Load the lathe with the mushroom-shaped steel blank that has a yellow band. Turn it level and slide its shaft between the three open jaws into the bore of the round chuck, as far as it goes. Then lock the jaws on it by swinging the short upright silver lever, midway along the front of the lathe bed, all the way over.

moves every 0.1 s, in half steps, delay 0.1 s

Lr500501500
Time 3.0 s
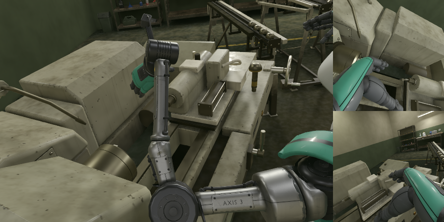C533 R629582479415553505490475596096t515488623i521606624m504606625r487607622l472604602e695644441 L480580425528558577594466492096t515512623i521394624m504394625r487393622l472396602e491604325

R500506507501502503500t500506501i500494501m500494500r500494500l500496502 L507500507498506506500t500499500i500503501r500505500l500503502
R498514518501506506500t500511501i500489501m500488500r500488500l500491504 L517502518498518518500t500488503i500506502m500503501
R496524531500512507500t500511501i500488501m500488500r500488500 L529504533496530531500t500498501i500502501m500503500r500502500l500501501
R494532542500516512500t500509500m500494500r500494500l500496502 L538506544495540540500t500490502i500504501m500502500r500501500l500501501
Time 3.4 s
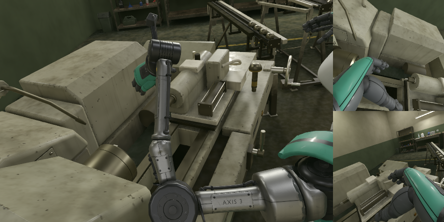C533 R629584482414551508494474596086t515496624i521597626m504598625r488598622l472598605e695646440 L483581427529561574595474484095t515506625i521398626m504395626r487398622l472398604e491605326

R493536548502518516500t500513501i500494501m500497500r500495500l501496502 L544506550495546544500t500480502i500510502m500504500
R494538549502520516500t500502500i500499500m500498500r500498500l501496502 L547508549496546547500t500499500i500498499m500500499
R494538549500520514500t500508500i500497500m500497500r500496500 L547506549496544550500t500494501i500499500m500504500
R493536548503518514500t501521498i500490500m500493500l500498501 L548506548495544552500t500514498i500491498m500501500
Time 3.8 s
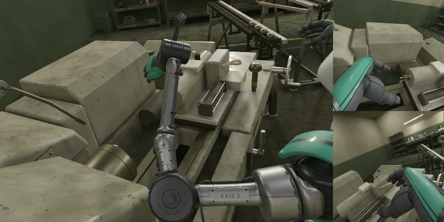C533 R627591492411542520509474596071t515506625i521591626m504593625r488592622l473593608e691655433 L492583437528574561588505453080t515497626i521406628m504398625r488398622l472399604e491606332

R493538548503518514500t500499500i500502500m500499500 L548506548497544553500m500501500
R493538548500520514500t500492500i500502500m500499500 L548508548498542551500m500499500
R493538548500520514500i500504499 L548508548499540552500e503496525
R493538548502520516500 L549508546501540553500
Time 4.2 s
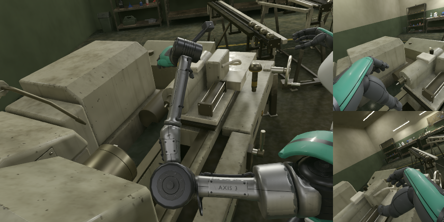C533 R625599503411532532525475594068t515507625i521590626m504590625r488590622l472592608e686662427 L502585448515585551561533428093t515507625i521399626m504399625r488398622l472399604e491606339

R493538548502518516500 L550508544500538555500
R493538548502518516500 L548508543500538555500
R493538548500520514500 L547510545502536556500
R494538549500520514500 L547510545505536555500
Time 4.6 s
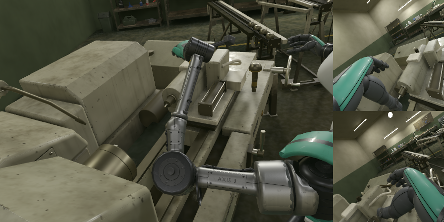C533 R624607514413521545540478589070t515504625i521589625m504590625r488590622l472592608e679669422 L512587457494587550521550416094t515508624i521399626m504399625r488398622l472399604e492605346

R492538549501518513500 L548510543505536555500
R492538549503518514500 L547512542503534557500
R493538548502520516500 L547512542505534558500
R491538547500520514500e439512491 L547512542508534558500e509492523
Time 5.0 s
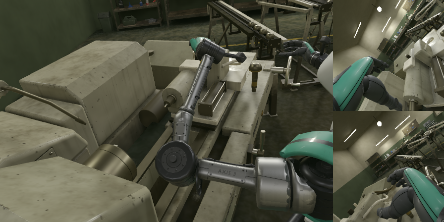C533 R623615526418512557554481582070t515504625i521589625m504590625r488590622l472592608e667673420 L521589467472578556476551417094t515508624i521399626m504399625r488398622l472399604e494604353

R490538548500520514500e456506498 L546512539509532556500
R490536548502518516500e466502501 L544512538511532557500
R491538547502518516500e463502505 L545516541510532559500
R493538548500520514500e457500508 L542514542512532558500
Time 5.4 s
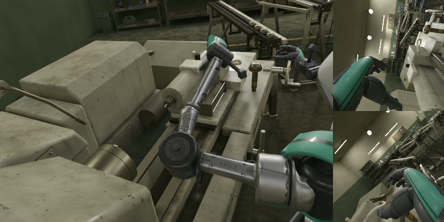C533 R621622537426503567567487574070t515504625i521589625m504590625r488590622l472592608e657675419 L530591476457558570438537431094t515508624i521399626m504399625r488398622l472399604e496603358

R492538549500520514500e450500511 L543516540513532556500
R490536548500518514500e444496513 L541514539515530558500
R491536547501518513500e439494513 L540514538514528555500
R492532542501518513500e437490512 L535512535515526550500
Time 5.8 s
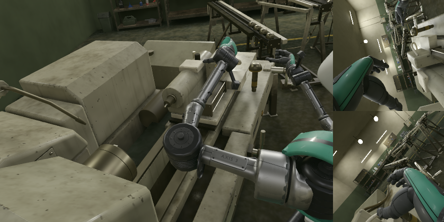C533 R619630548436495577577495564070t515504625i521589625m504590625r488590622l472592608e647675422 L540593486455531584414510450094t515508624i521399626m504399625r488398622l472399604e499601363

R494526534501514510500e444490509 L527510527512522541500
R495520526500510507500e455490507 L520508520509516530500
R496512514499506504500e471492505 L511504512505510518500
Re486496500
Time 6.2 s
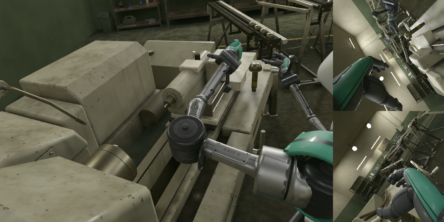C533 R618635555444490582583500556070t515504625i521589625m504590625r488590622l472592608e636673424 L545595492462512592408488463094t515508624i521399626m504399625r488398622l472399604e501598367

L503498499
L503498499500500500500
hold
L500500500
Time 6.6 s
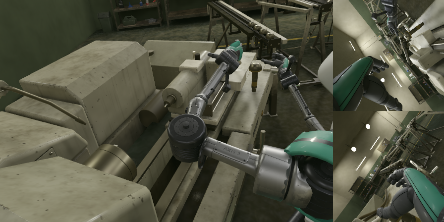C533 R618635555444490583583500556070t515504625i521589625m504590625r488590622l472592608e634672424 L546594492463511592408487464094t515508624i521399626m504399625r488398622l472399604e501597367

R500502500 L500502500
R500512500e474508495 L498512499e496520502
R500528500e452520493 L498528499e494544506
R497546501e448534492 L496546502e491566511
R499554502e451538494 L495554504e492576512
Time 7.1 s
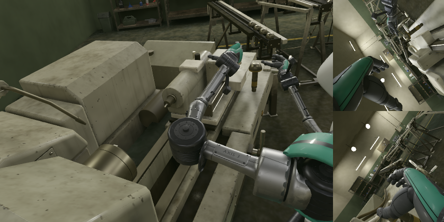C533 R618639555444491583583500556070t515504625i521589625m504590625r488590622l472592608e629674423 L546598492463511592408487464094t515508624i521399626m504399625r488398622l472399604e501602368

R499556502498502499500e460540495 L499554502e492574512
R500546500e469540499 L502546501500500500500e492566512
R501538498e476542501 L501538498e492562512
R503538499e477542502 L501538498e492562512
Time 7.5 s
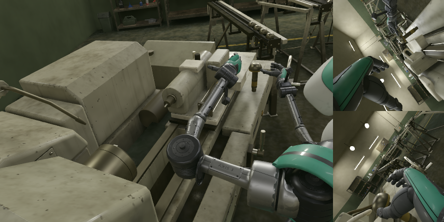C533 R618651555445492583583500556070t515504625i521589625m504590625r488590622l472592608e621683422 L545609493463512592408487464094t515508624i521399626m504399625r488398622l472399604e499617370

R500536500e476542504 L501536498e492560512
R501530498502500501500e473542504 L501530498e491558513
R501518498e472536506 L502516497e493550515
R501502498502500501500e475514505 L503502495502500501500e498530511
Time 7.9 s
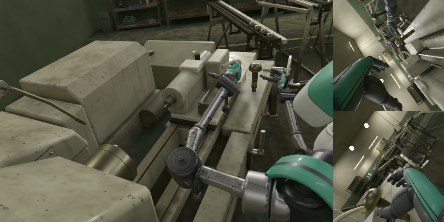C533 R618659555445491583583500556070t515504625i521589625m504590625r488590622l472592608e616692423 L545618493463512592408487464094t515508624i521399626m504399625r488398622l472399604e497631373

L502494497e501510503
R502494497
hold
hold
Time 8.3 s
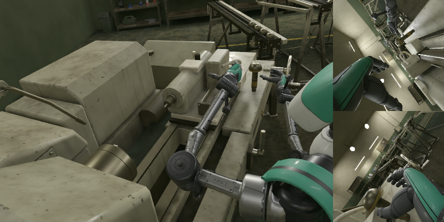C533 R618658555445490583583500556070t515504625i521589625m504590625r488590622l472592608e613693424 L546617492463511592408487464094t515508624i521399626m504399625r488398622l472399604e497634374

Rt500504500i500496500m500496500r500510500l500508496
Rr499517498l499509496
Rr499518497l498506497
Rr498518495l496505498
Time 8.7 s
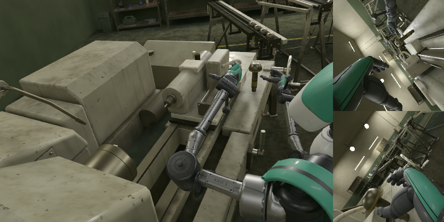C533 R618659555445490583583500556065t515507625i521586625m504587625r487599622l473596607e613694423 L546618492463511592408487464094t515508624i521399626m504399625r488398622l472399604e497634374

Rr498517493l496505497
Rr498517492
Rr498516491l498506497
Rr498515490
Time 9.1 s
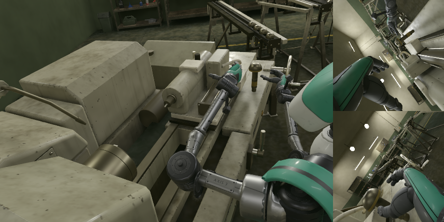C533 R618659555445490583583500556063t515508625i521585625m504586625r485621614l469600605e613694423 L546618492463511592408487464094t515508624i521399626m504399625r488398622l472399604e497634374

Rr498512491l499506497
Rr499509493l499505496
Rr499506496l499505496
Rr500504497l498506495
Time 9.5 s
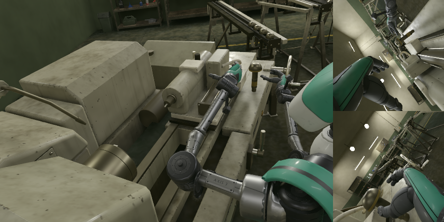C533 R618659555445490583583500556063t515508625i521585625m504586625r483638603l468605602e613694423 L546618492463511592408487464094t515508624i521399626m504399625r488398622l472399604e497634374

R499502502r500504496l497509493
R489512514r500503497l497510492
R478522531l497509492e503496521
R463526553l498506493e504490538
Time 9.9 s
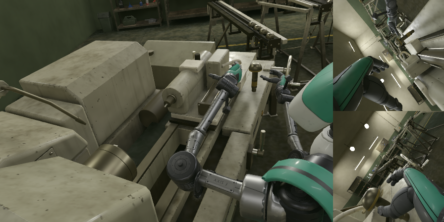C533 R617660556445490583583500556062t515508625i521585625m504586625r483644598l465616594e612693424 L546618492463511592408487464094t515508624i521399626m504399625r488398622l472399604e497634374

R455522566l498504495e495478552
R450510570499498502500l498504495e483466558
R455500566e476458559
R463494553l499504495e478460548
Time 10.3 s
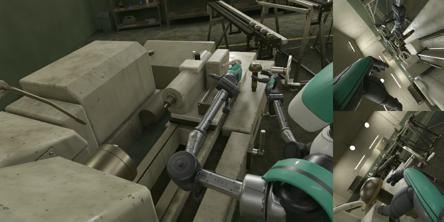C533 R608664569444490582583500556062t515508625i521585625m504586625r482645598l462621588e612689434 L546618492463511592408487464094t515508624i521399626m504399625r488398622l472399604e497634374

R473494537e483466534
R484496525e488476523
R484498518t501496500e487480516
R483500515t503492499e485482509
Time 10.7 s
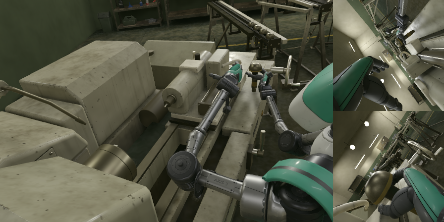C533 R604663578444490582583501556059t515512624i521585625m504586625r482645598l461625584e609683442 L546617492463511592408487464094t515508624i521399626m504399625r488398622l472399604e497634374

R481500511t504489499e482484505
Rt505488499
Rt506484500
R485498509t503488502i500492500m500493500
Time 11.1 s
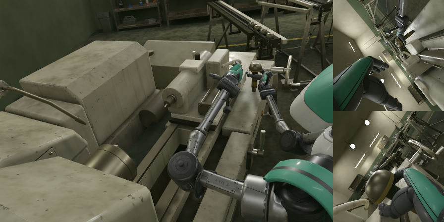C533 R603663578443490582582500557057t516514622i521585625m504586625r482645598l461625584e611683443 L546617492463511592408487464094t515508624i521399626m504399625r488398622l472399604e497635374

Rt500491502i501490501m499489501
Rt498491502i502484499m499485498
Rt500498501i501483497m500483495
Rt501505501i500483496m501483494
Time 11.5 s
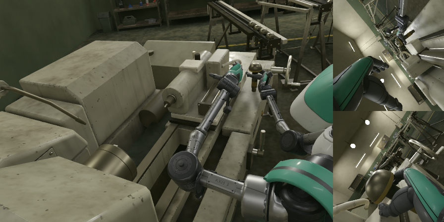C533 R603663578443490581582500558045t516515623i522575626m503575626r482645598l461625584e611683443 L546617491463511592408487464094t515508624i521399626m504399625r488398622l472399604e497635374

R490502512i499484495m501484493
Ri498484493m501485492
R499502504t499500500i498485492m501486491
R506500499t499501500i499486491m501487491
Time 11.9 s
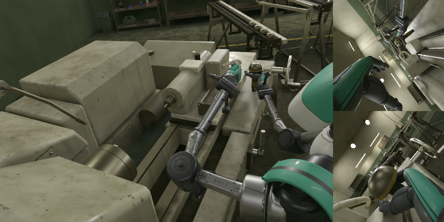C533 R600663580443490582582500557018t519521624i521553619m504554617r482645598l461625584e608682444 L545618492462511592408487464094t515508624i521399626m504399625r488398622l472399604e497635374

Rt499502500i499487491m500489492
Rm500492494
Rt500502500
Rt500502500i500498498
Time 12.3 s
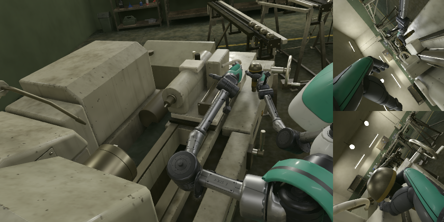C533 R602663579444490582583501556001t519522624i520536609m505540606r482645598l461625584e608681443 L546618492463511592408487464094t515508624i521399626m504399625r488398622l472399604e497635374

Rt500502500i500498498
Rt500502500i500498498
R494498498i500499498
R492498497
hold
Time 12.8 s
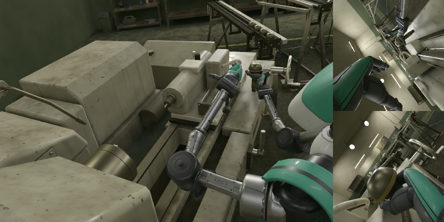C533 R601663580444490582583501556000t520525624i520535606m505538605r482645598l461625584e607681443 L546618492463511592408487464094t515508624i521399626m504399625r488398622l472399604e497635374

R498498499i499500501
Rt500501500i499500502
Ri500500503
Rt499509501i500499500m501496492
Rt501526495i500501501
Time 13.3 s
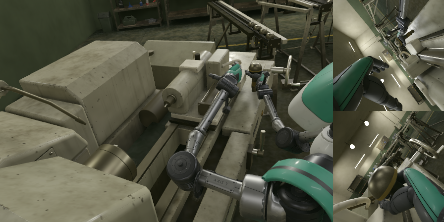C533 R600663580444490582583501556000t520525624i519536609m505538605r482645598l461625584e607680443 L546618492463511592408487464094t515508624i521399626m504399625r488398622l472399604e497635374

Rt503533489i500497495m500497492
Rt504535486i500495494m500499495
Rt504532486i499493492
Ri499491491m500500497
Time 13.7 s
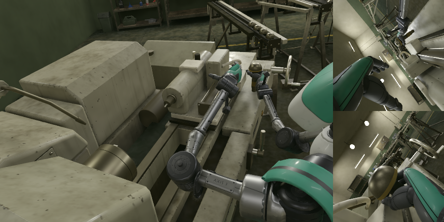C533 R600663579444490582583500556000t519536624i520541611m505534596r482645598l461625584e607680443 L546618492463511592408487464094t515508624i521399626m504399625r488398622l472399604e497635374

Ri499490490m500500497
Ri499489489m500499496
hold
hold
R508474495i499489489m501499499e516510501
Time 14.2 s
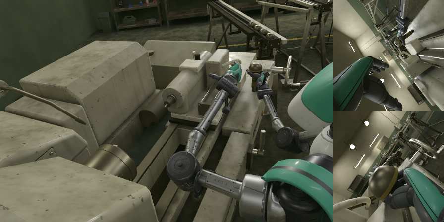C533 R600663580444490582583500556000t520539623i521544609m506534592r482645598l461625584e606680443 L545618492463511592408487464094t515508624i521399626m504399625r488398622l472399604e497635374

R514448493m501499501e533518505
R525438488t504530484m500499502e549526508
R528424482t504535480i499489489m500500502e559526512
R518438483t504534481e546516511
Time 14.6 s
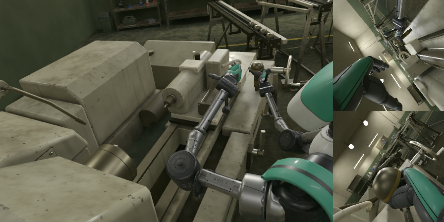C533 R603658579445490583583501556000t520540623i521545607m506533593r482645598l462625584e612684444 L546618493463512592408487464094t515508624i521399626m504399625r488398622l472399604e497635374

Rm500501500e522506507
R498484496 L499498494
Ri499488491
Rt504533480i499489490
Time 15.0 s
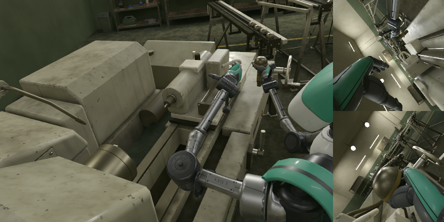C533 R605651577444489582583501556000t520543622i521546605m506534593r482645598l461625584e617686444 L546618493463511592408487464094t515508624i521399626m504399625r488398622l472399604e497635374

L502496494
R502486494
R503484492496500495500
R504486493494500494500
